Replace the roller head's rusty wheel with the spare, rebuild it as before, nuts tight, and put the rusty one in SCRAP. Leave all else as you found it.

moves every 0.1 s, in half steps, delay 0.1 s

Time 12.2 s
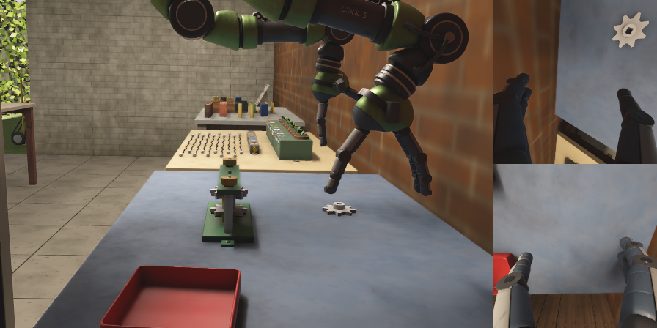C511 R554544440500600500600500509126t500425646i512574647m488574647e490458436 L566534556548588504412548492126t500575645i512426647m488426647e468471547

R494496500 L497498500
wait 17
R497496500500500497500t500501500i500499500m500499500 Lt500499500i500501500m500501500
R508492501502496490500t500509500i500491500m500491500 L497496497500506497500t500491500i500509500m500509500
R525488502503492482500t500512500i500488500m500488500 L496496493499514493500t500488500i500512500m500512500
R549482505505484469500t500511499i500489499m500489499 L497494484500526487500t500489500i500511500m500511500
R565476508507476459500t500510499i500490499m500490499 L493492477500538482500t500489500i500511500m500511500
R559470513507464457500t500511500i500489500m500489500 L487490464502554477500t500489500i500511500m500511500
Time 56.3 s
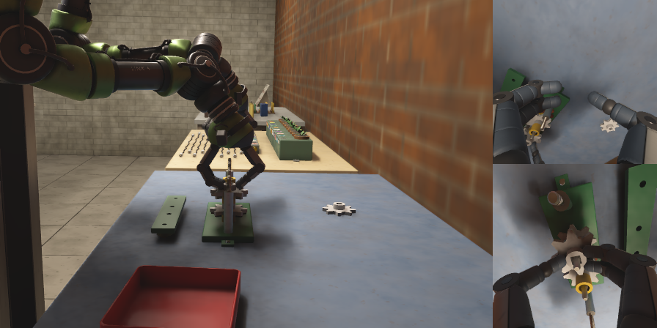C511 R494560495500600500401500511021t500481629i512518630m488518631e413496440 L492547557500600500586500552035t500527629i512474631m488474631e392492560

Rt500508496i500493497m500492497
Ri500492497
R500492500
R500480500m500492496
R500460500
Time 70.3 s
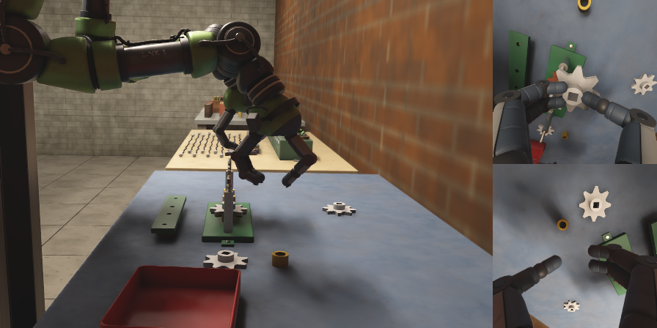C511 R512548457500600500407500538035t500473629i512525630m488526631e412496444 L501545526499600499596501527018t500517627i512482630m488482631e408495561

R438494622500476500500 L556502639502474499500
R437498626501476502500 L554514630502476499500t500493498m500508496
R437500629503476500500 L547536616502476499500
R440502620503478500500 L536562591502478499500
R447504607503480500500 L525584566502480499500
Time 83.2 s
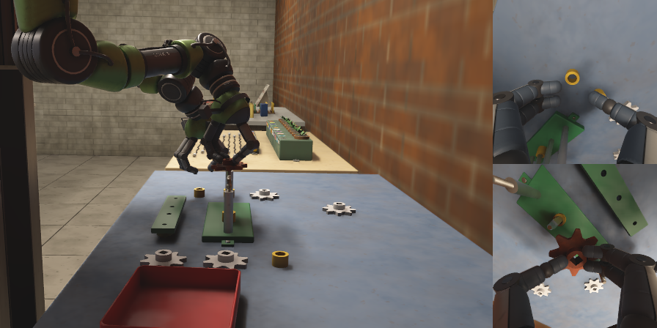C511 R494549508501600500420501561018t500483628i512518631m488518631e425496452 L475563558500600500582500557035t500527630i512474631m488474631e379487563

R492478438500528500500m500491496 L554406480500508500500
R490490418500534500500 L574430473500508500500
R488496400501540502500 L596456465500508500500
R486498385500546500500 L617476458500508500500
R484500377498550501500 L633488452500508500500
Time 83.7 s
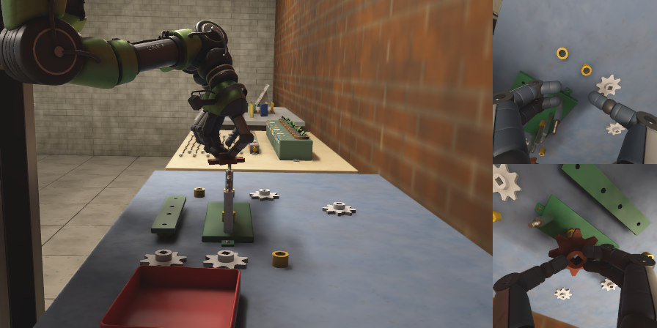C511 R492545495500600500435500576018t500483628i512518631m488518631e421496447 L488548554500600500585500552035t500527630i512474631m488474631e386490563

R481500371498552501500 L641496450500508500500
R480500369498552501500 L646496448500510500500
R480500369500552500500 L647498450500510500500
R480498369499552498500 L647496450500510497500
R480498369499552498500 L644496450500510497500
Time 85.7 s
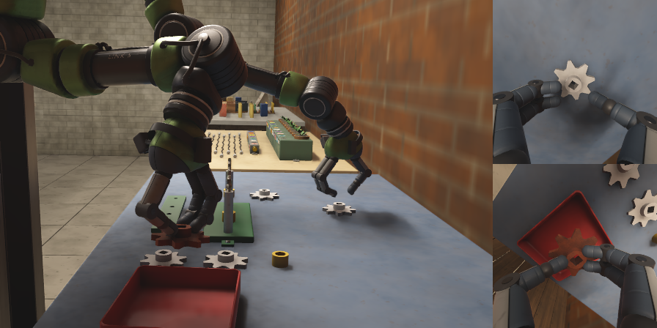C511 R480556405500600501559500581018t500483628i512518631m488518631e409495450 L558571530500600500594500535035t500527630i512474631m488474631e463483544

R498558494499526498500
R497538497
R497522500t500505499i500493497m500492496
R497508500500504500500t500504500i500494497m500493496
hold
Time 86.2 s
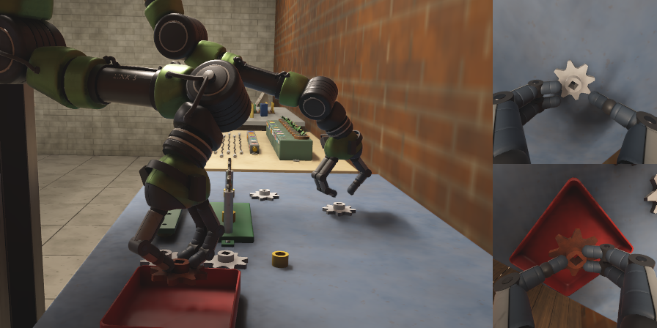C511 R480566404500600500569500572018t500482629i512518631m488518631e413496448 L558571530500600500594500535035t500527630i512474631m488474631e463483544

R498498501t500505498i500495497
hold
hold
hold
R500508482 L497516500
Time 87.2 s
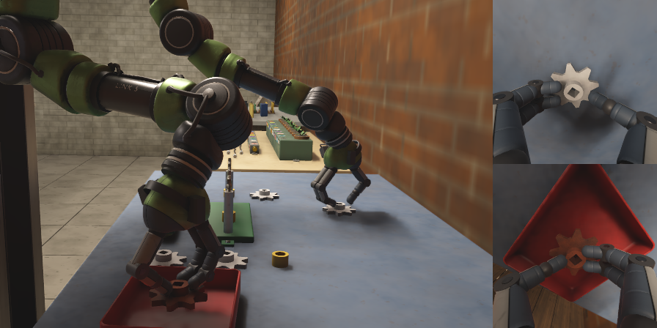C511 R481573399500600500570500572019t500481629i512517630m488517630e416496447 L558577529500600500594500535035t500527630i512474631m488474631e466481543

R497526500t500508496m500492496
Rt500507497m500493496
Rt500505498i500495497
Ri500495498 L497498503
hold
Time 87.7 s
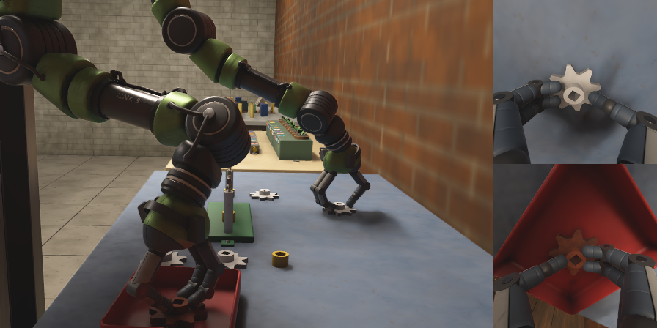C511 R480577398500600500570500572019t500481629i512518630m488517630e418496447 L558579529500600500594500535035t500527630i512474631m488474631e468480543

Rm500494497
Rt500504498i500497498m500495497 Lt500495500i500504500m500505500
Rt500501499i500499499m500498499 Li500510500m500511500
Rt500499500i500501500m500501500 Lt500495500i500505500m500505500
Rt500498500i500502500m500502500 Lt500495500i500505500m500505500
Rt500497500i500504500m500504500 Lt500495500i500504500m500504500
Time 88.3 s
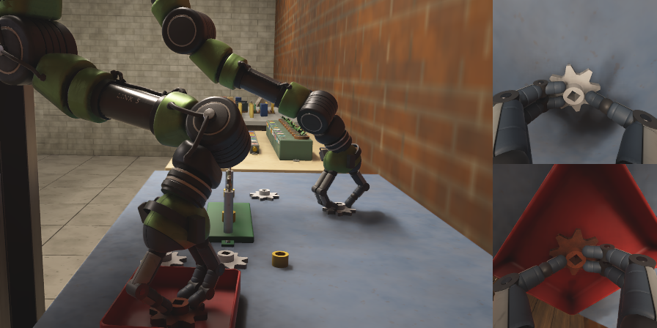C511 R481577398500600500570500572020t500480629i512518630m488518630e418496447 L558579530500600500594500535024t500522630i512481631m488481631e468480543

Rt500496500i500505500m500505500 Lt500498499i500502499m500502499
Rt500494500i500506500m500506500 Lt500496497i500504498m500504498
Lt500492495i500506497m500506497
Lt500491495i500507497m500507497
Lt500491495i500508497m500508497
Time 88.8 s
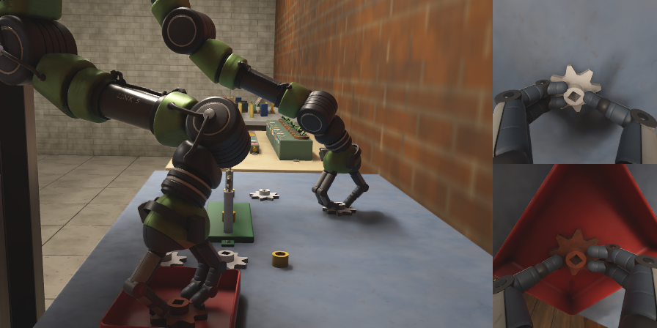C511 R481578398500600500570500572033t500474629i512525630m488524631e418496447 L558579530500600500594500535019t500519629i512483630m488483631e468480543

R498496501 L498496501
R498486501 L498486501
R498474501500498500500 L498472501t500492496
R498462504500486500500 L496438501500498500500
R495456507500472500500 L493406498500496500500
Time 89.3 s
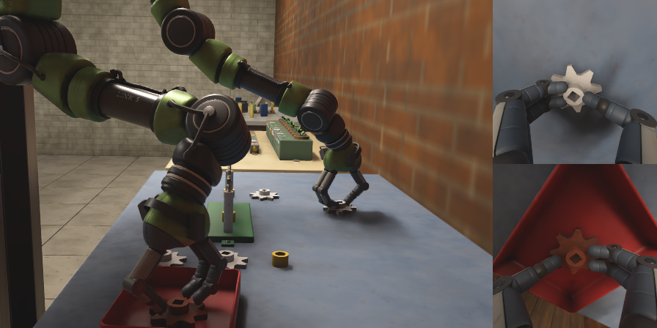C511 R481576398500600500570500572035t500473629i512526630m488525631e417496447 L558577530500600500594500535018t500518628i512483631m488483631e467481543

R495456512500464500500 L486380496500494500500
R493458517500462500500 L479374494500494500500
R493464522498462501500 L467380492500494500500
R494470526500464500500 L455390488501494502500
R492478531500466500500 L437412483501492502500
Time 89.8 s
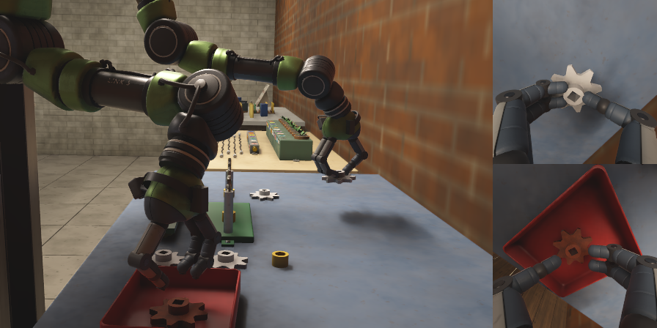C511 R480568401500600500553500585035t500473629i512526630m488525631e411495449 L555557529501600500593499538018t500518628i512483631m488483631e457487545

R492482533500466500500 L420434474501492502500
R489486536500466500500 L396462468498492501500
R489490536500466500500 L375480462498492501500
R487492537499466498500 L361492458498492501500
R487494537499466498500 L354496457500490500500
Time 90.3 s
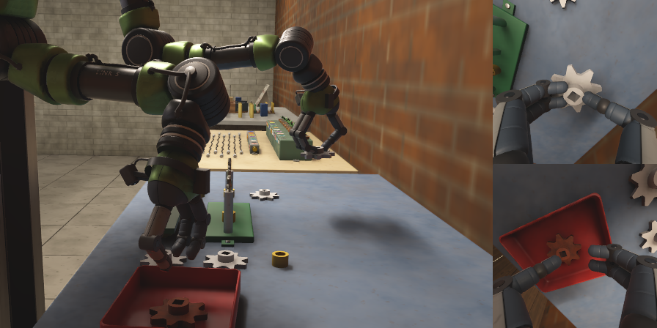C511 R479565407500600500532500595035t500473629i512526630m488525631e404494451 L540545524500600500591500542018t500518628i512483631m488483631e443492547

R487496540500462500500 L353498455500490500500t500493497i500508495m500508495
R488498545500460500500 L352498456501490502500
R488500550502454499500 L356500458500492503500
R486500554502450499500 L363500460500492503500
R484498558502448499500 L383506466498492501500
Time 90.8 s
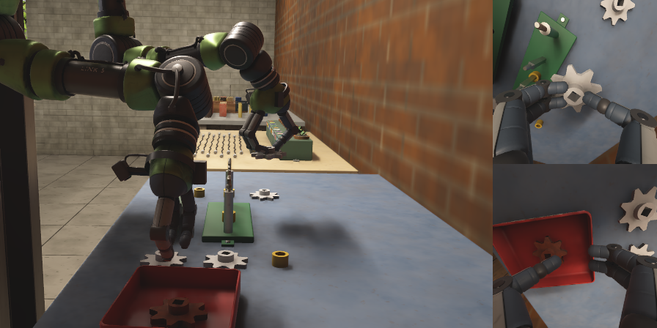C511 R477564415500600499507501600035t500473629i512526630m488525631e395492451 L512545515500600500588500548018t500518628i512483631m488483631e423496552

R483498560500446500500 L406514473
R483498560500446500500 L437522483500496500500
R484500558500446500500 L462526490
R484500558502446499500 L482522494
R484502558502446499500
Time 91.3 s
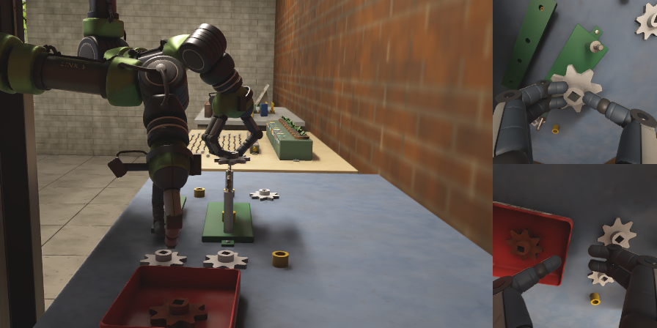C511 R474564426500600499472501596035t500473629i512526630m488525631e385489447 L494547510500600500586500551018t500518628i512483631m488483631e415496558

R484502558502448499500 L497504500498498501500
R483502557500448500500 Lt500493498i500509495
R485504550500454500500
R487506543500460500500 L500498500500500500500
R489508536501466502500
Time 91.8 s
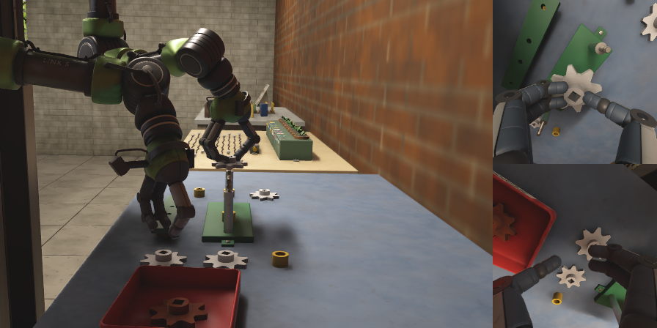C511 R471565437500600499441501581035t500473629i512526630m488525631e378486439 L494549510500600500585500552018t500519629i512483631m488483631e415496559

R491510532501470502500
R492512528503472500500
R492516525502472499500
R494520521502472499500
R494522518500474500500
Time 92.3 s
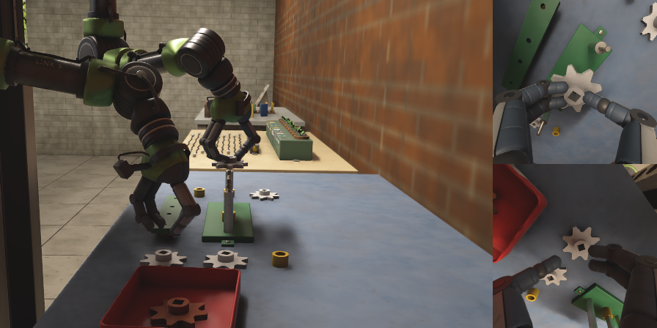C511 R470567442500600500426500568035t500473629i512526630m488525631e377485435 L494549510500600500585500552018t500519629i512483631m488483631e415496558

R495522512500478500500
R497518508500482500500
R498512504500488500500 L498500501
hold
hold
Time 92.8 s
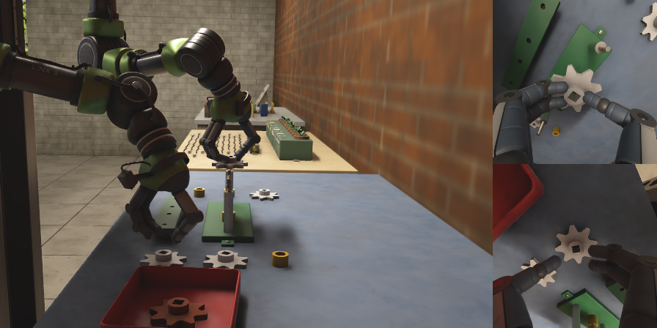C511 R469571445500600500417500555035t500473629i512526630m488525631e377485433 L494549509500600500586500552018t500519629i512483631m488483631e415496558

hold
hold
R497508500502506499500 L497504500
R497518500502510499500 L496512498
R497532500502510499500 L496530498
R498538501500508500500 L497550500
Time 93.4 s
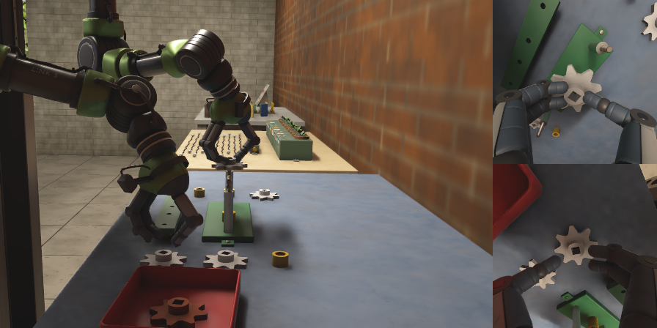C511 R469573445500600500417500556035t500473629i512526630m488525631e377485434 L494550509500600500586500552018t500519629i512483631m488483631e415496558

R500534500 L497564500
R500526500 L498572501
R498516501 L500572500
L498574501
L498572501
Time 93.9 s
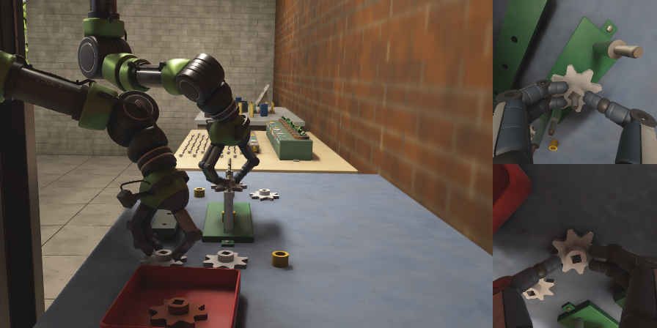C511 R469578445500600500419500558035t500473629i512526630m488525631e379486434 L494563509499600500585500552018t500519629i512483631m488483631e416496558

L498568501
L498556501
L498540501
L498522501
hold
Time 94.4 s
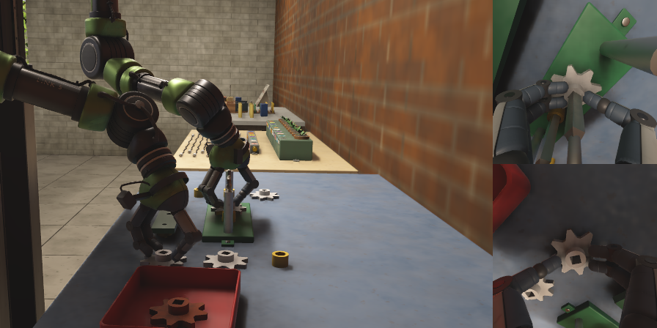C511 R469579445500600500419500558035t500473629i512526630m488525631e379486434 L494574509499600500586500552018t500519629i512483631m488483631e417496556

hold
hold
Rt500504500i500496500m500496500 L497500500t500495498i500507496m500506496
Rt500508500i500493500m500493500 Lt500498500i500502499m500502499
Rt500503499i500498499m500498499 Lt500501500i500499500m500499500
Rt500502500i500498500m500497500 Lt500502499i500498500m500498500
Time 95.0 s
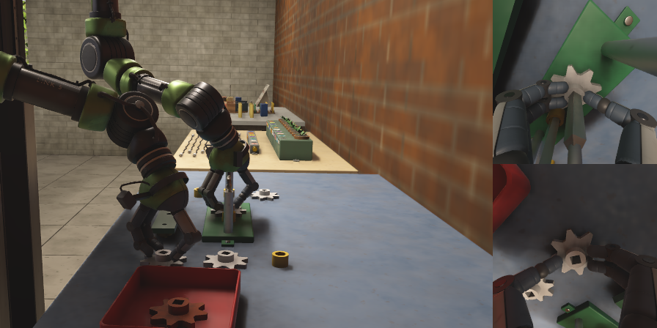C511 R469579445500600500419500558032t500475629i512524630m488524631e379486434 L493575509500600500585500552019t500519629i512483630m488483630e417496556

Rt500504500i500496500m500495500 Lt500503499i500496500m500496500
Rt500504501i500496501m500496501 Lt500504500i500495500m500495500
Rt500504500i500496500m500496500 Lt500506500i500493500m500493500
Rt500501499i500499499m500499499 Lt500504500
Rt500505497i500497498m500496498
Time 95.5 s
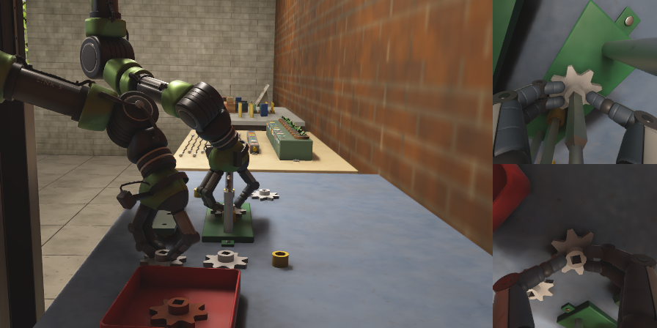C511 R469578445500600500419500558020t500481630i512519631m488518631e379486434 L493575509500600500586500552030t500525629i512478631m488478631e417496556

Rt500509495i500494497m500493497
R500498500t500509495m500493497 L500498500
R500488500t500509495i500493497m500492496 L500486500
R500472500500498500500 L500468500
R498438501500492500500t500508496 L498436501
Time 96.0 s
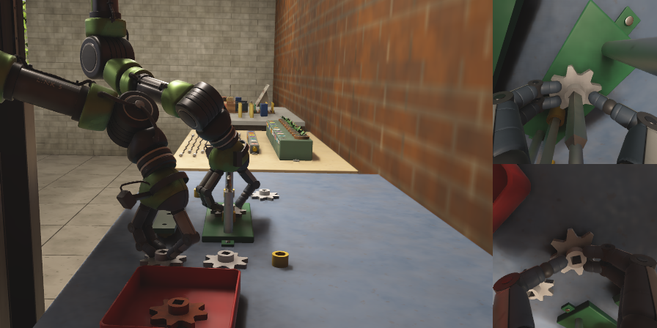C511 R469578445500600500419500558019t500482628i512519630m488518630e379486434 L493575509500600500586500552035t500527629i512474631m488475631e417496556

R501406504500486500500i500492497 L498406501
R503382510499480498500 L498386501
R507374518500478500500 L497380503500498500500
R512380529500478500500 L494394511
R517392541500478500500 L490414522
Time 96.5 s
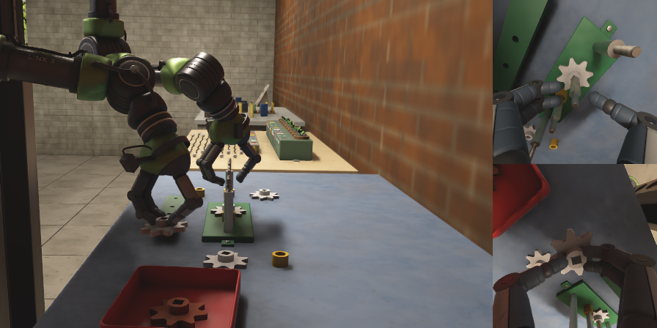C511 R469562446500600500414500551018t500483628i512518631m488518630e374483432 L493558509500600500585500552035t500527629i512474631m488475631e415496558

R528414560500478500500 L484444540500498500500
R538438578500478500500 L476468558
R549462600500478500500 L464486584500496500500
R558480619500476500500t500507497i500492496 L457496606
R564492632500474500500 L450498625502496499500
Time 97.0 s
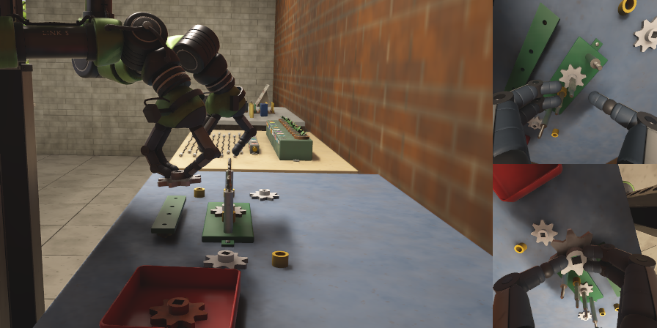C511 R475546457500600500407500538018t500483628i512518631m488518630e381486427 L490547517500600500585500553035t500527629i512474631m488475631e409495563

R566496638500472500500 L445500635502496499500
R566498638500474500500 L443502639502494499500
R561498632501474502500 L442506637
R553504613503478500500 L448526621500496500500
R543510590503482500500 L454546600500496500500
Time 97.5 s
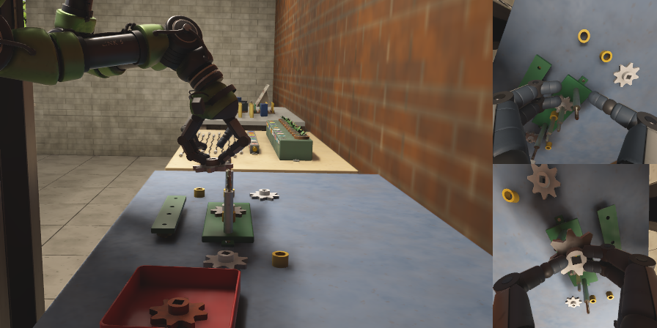C511 R488545483500600499402500521018t500483628i512518631m488518630e404494433 L481547542500600500583500556035t500527629i512474631m488475631e388490571

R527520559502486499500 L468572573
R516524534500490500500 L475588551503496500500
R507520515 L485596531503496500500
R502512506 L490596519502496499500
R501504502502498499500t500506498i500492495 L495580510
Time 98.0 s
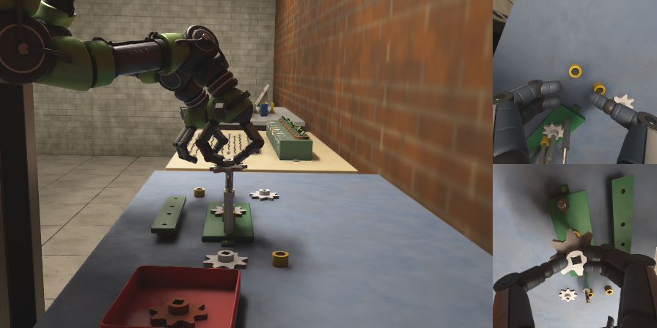C511 R494548495500600499401500512018t500483628i512518631m488518630e413495439 L474560557500600500582500558035t500527629i512474631m488475631e378486565

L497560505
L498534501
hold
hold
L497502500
